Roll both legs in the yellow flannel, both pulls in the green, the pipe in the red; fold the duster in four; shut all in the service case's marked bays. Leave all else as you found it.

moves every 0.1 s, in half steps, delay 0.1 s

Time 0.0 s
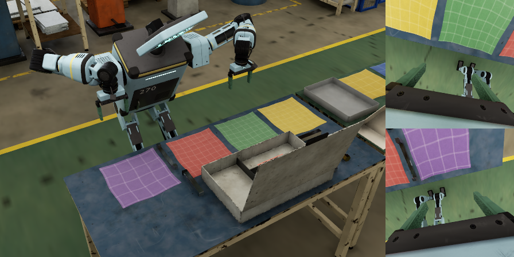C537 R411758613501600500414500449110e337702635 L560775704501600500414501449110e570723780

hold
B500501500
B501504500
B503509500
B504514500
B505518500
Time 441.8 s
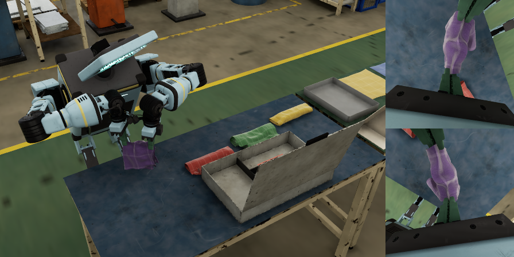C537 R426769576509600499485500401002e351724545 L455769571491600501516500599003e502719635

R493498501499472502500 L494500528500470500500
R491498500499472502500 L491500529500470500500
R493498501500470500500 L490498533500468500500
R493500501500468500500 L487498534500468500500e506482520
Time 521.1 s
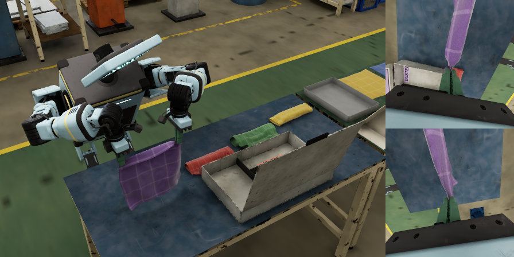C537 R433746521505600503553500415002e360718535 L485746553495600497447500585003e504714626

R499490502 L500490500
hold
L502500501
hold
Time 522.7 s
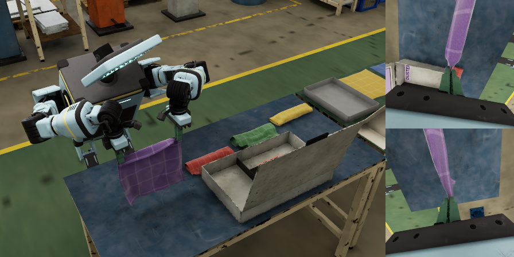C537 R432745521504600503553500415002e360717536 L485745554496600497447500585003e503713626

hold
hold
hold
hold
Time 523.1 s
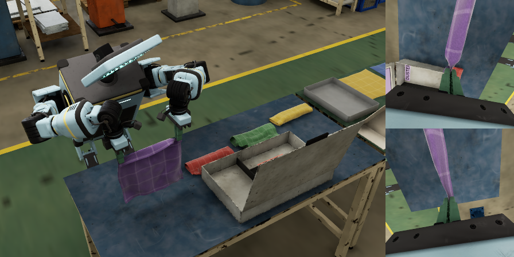C537 R432745521504600503553500415002e360717536 L485745554496600497447500585003e503713626

hold
hold
hold
hold
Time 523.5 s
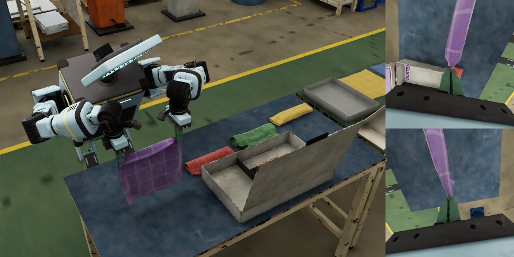C537 R432745521504600503553500415002e360717536 L485745554496600497447500585003e503713626

hold
hold
hold
hold
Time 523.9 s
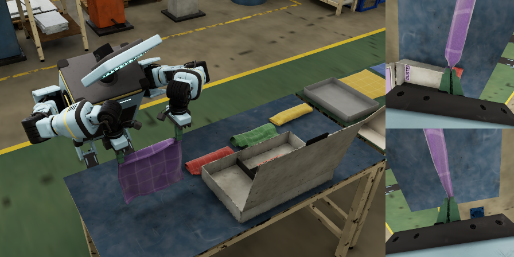C537 R432745521504600503553500415002e360717536 L485745554496600497447500585003e503713626

hold
hold
hold
hold
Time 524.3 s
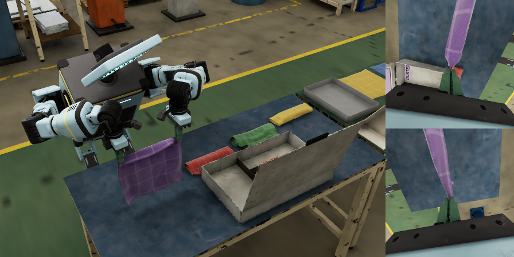C537 R432745521504600503553500415002e360717536 L485745554496600497447500585003e503713626

hold
hold
hold
hold
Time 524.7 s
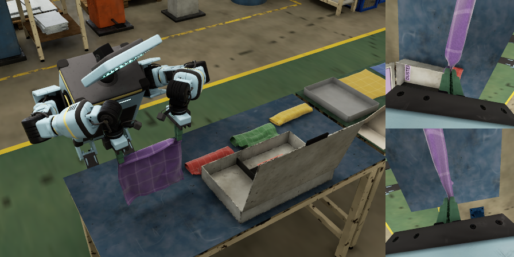C537 R432745521504600503553500415002e360717536 L485745554496600497447500585003e503713626

hold
hold
hold
R500508500 L499508502
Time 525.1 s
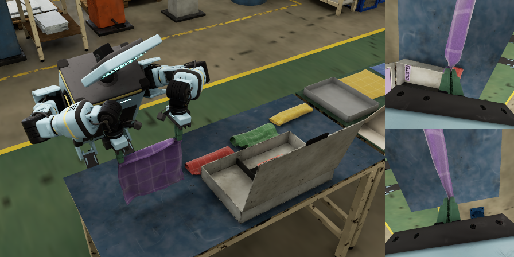C537 R432745521504600503553500415002e360717536 L485745554496600497447500585003e503713626

R499518502 L499518502
R498528504 L499528502e510508507
R497536503 L497536503e512510508
R496538505 L496540505e515516506
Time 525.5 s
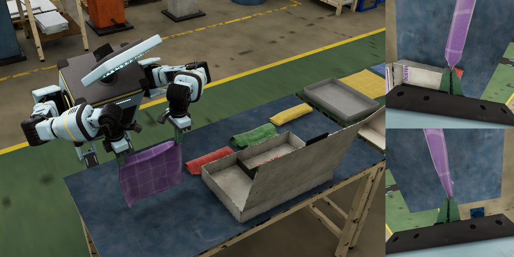C537 R432749521504600503553500415002e359719535 L485749554496600497447500585003e505715627

R496538505 L498540505e515516506
R494534508 L496534509
R492530512 L492530512
R488528517 L490526517
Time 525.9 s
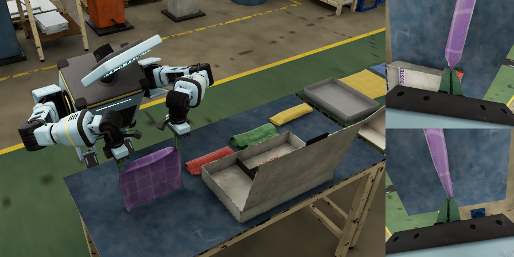C537 R431758523504600503553500415002e355724532 L484758556496600497447500585003e509718629

R487526518 L489526519
R487526520 L486526522
R485528524 L485528524
R484532526 L485532524499500502500
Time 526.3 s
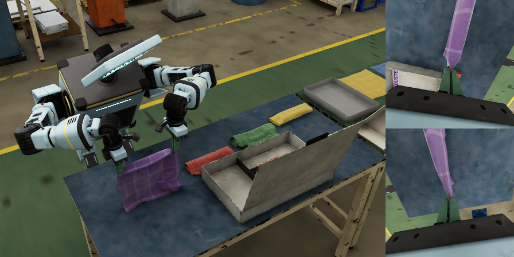C537 R428763527504600503553500415002e352726531 L481763560496600497447500585003e511720631

R483534528e477506497 L486534527
R481536529e477508497 L483534529
R480534530 L481536533e513508515
R479536532 L478538534e511506514
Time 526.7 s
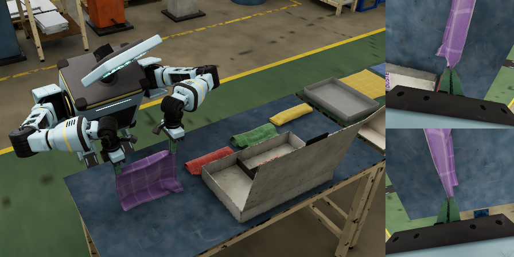C537 R425771533504600503553500415002e347728530 L478771566496600497447500585003e515723634

R478536534 L480536535
R478536534 L480536535
R481534533 L482534531
R480534530 L482534531
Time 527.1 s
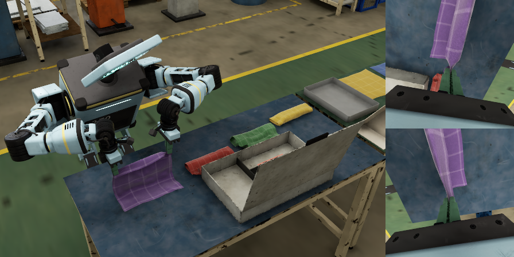C537 R420779541504600503553500415002e342732529 L473779573496600497447501585003e518726638

R479532532 L481532533
R478530534 L480530535
R478530534 L478530534
R480530530 L482530531e507504510
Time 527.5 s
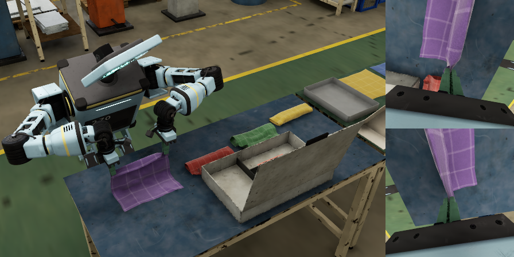C537 R416786548505600503553500415002e339735529 L469786581496600497447500585003e520729640

R482528527 L483528528
R487524520 L487524520
R492520514e494502499 L492522514
R499516502 L498516504
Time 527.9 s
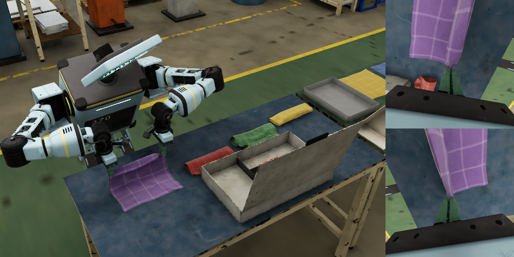C537 R412792554504600503553500415002e336738529 L465792586496600497447500585003e521731641

R505514493 L505514493
R508512486 L508512486
R510510483 L512510483
R511510481 L513510482
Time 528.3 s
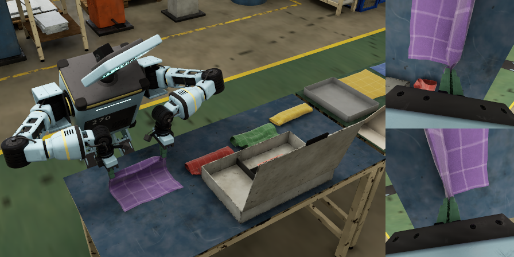C537 R413795552504600503553500415002e337739529 L466795584496600497447500585003e521732641

R513512480 L513512480
R514518478 L514518478
R514524478 L515524476
R515528476 L515528476
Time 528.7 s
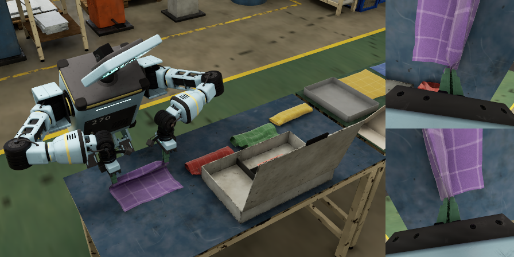C537 R416798547504600503553500415002e338741528 L469798580496600497447500585003e521734639

R513530475 L512530477
R511526481 L510526483
R508518488 L508518488
R505508493 L505508493
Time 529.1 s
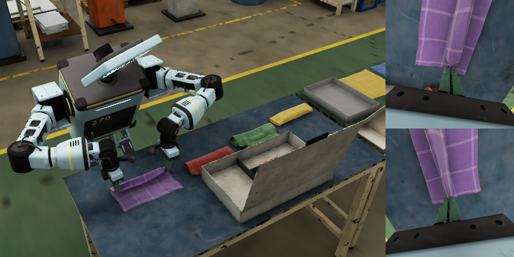C537 R419804542504600503553500415002e341745528 L472804575496600497447500585003e520739637

hold
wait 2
R502504496 L502504495e497494497
R504510491 L507508490
R509516484499500502500 L509514484501500498500
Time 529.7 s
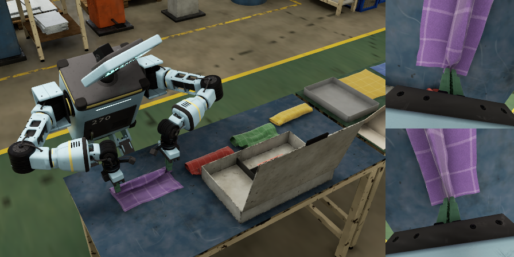C537 R419805542504600503553500415002e341745528 L472805574496600497447500585003e520738636

R513520482 L512520483
R512520483 L511522485501500498500
R508520488 L508520488
R502518495499502502500 L503518493
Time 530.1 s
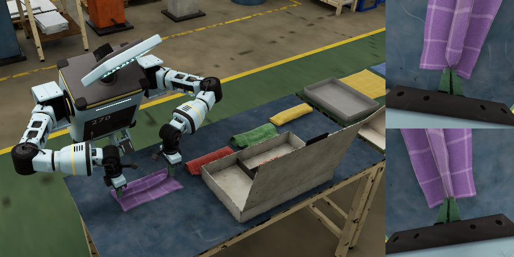C537 R422809538503600503553500415002e344747528 L475809571497600498447500585003e519740634

R498518499e504500500 L501516498
R499516502 L499514502
R499512502 L498514504
R497512503 L498512504
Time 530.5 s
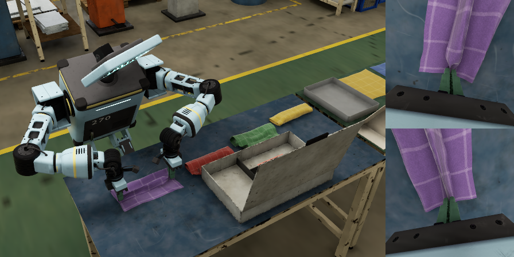C537 R422813538503600502553500415002e344748528 L475813570497600498447500585003e519742633

R497510503 L498512504
R499508502 L498512504
R500506500 L501512503
hold
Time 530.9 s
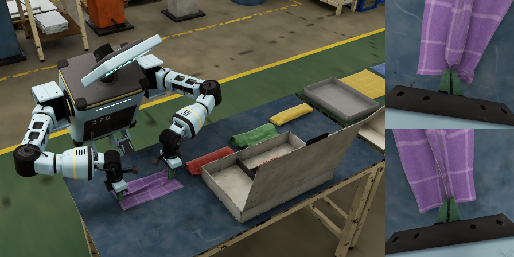C537 R422815538503600502553500415002e344749528 L475815571497600498447500585003e519744633

hold
R501504498500500500510 L503504499503500499506
R502502496 L503504497503500499510
R502502495 L504504495
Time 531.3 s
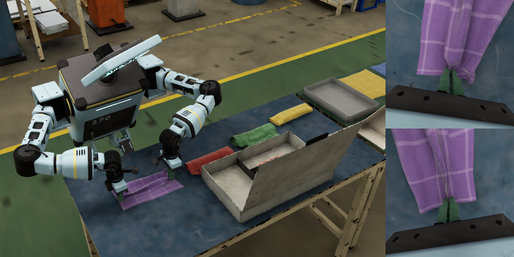C537 R422815538503600502553500415011e344749528 L475815571497600498447500585013e519744633

R504502495500500500506 L502504495500500500505
R504502495 L502504495
R502502495500500500505 L502504495500500500505
R503502493 L502504495
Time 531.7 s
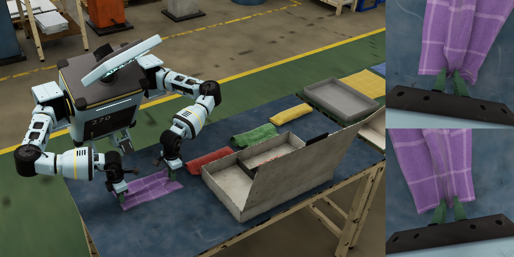C537 R422815537503600502553500415023e345749528 L476815570497600498447500585023e518744633

R505502493500500500505 L502504495500500500505
R504504495 L504504495
R504502495500500500505 L504504495500502500505
R504502495 L504504495
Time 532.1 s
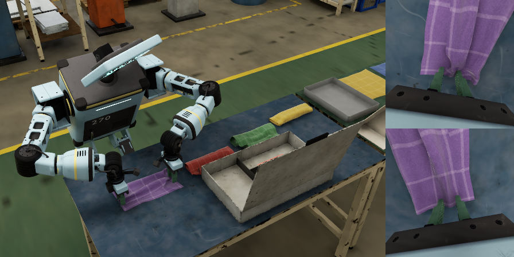C537 R423815536503600502553500415028e345750528 L476815569497600498447500585028e518744632

R502504495500500500505 L502504495500500500505
R502502495 L503504493
R503502493500500500505 L505502493500500500505
R503504493 L505504493
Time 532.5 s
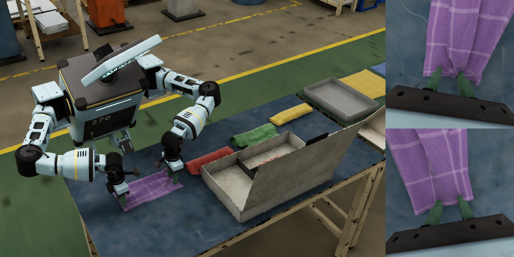C537 R423815535503600502553500415038e346750528 L477815568497600498447500585038e518744632

R504502495 L502504495
hold
R501502498 L503502499
R499496497 L503496499
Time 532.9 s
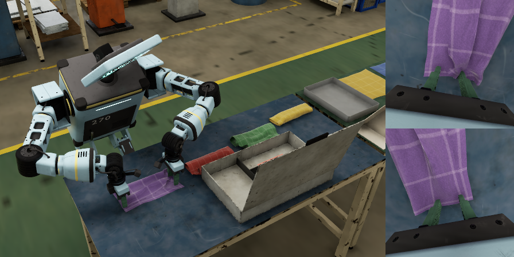C537 R424815534503600502553500415042e346750528 L477815567496600499447499585044e518744632

R499486497 L501486498e498482499
R500472500 L501472498e499474502
R500460500 L500460500e502482505
R500458500 L500456500e502484505
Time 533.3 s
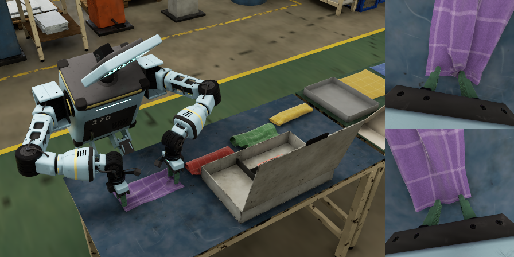C537 R424812534503600502553500415042e346748528 L477812567497600498447500585043e518742632

R500462500 L500462500e500478504
R502476501 L500476500e499484502
R500492500 Le501496503
hold
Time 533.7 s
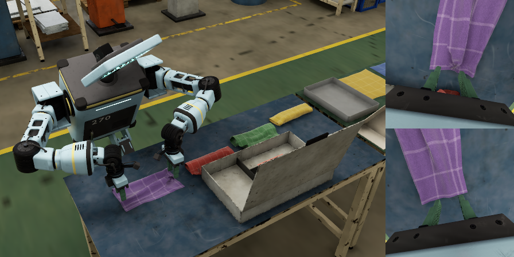C537 R424804534503600502553500415042e346744528 L477804567497600498448500585043e518738633

R500500500
L500502500500500500496
L497504503501500498500
L493508506501500498489
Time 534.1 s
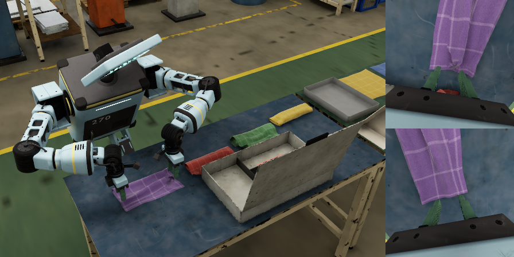C537 R424804534503600502553500415042e346744528 L477804567497600498447500585041e518738633

L491514511502500496500
L490520513502500496496
L489520510
L492520508501500498500
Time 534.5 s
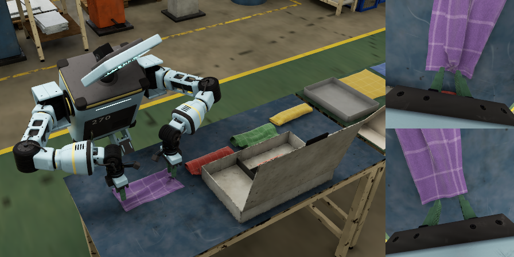C537 R424804534503600502553500415042e346744528 L475808569499600499447500585026e517739632

L496518505
L499518502
L500518500
L500518500
